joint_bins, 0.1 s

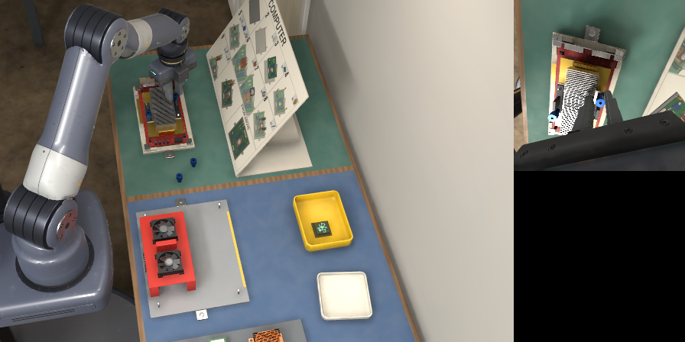R joints -53 49 72 0 59 -67, 377 426 878, 0 0 -100, 87 50 0, 20. Torso joints 484. Base. Camera 236 -845 2269, 17 57 -80, 98 -21 6

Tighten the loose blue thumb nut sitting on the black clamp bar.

128 128 128 128 128 91 46 128 128 128 128
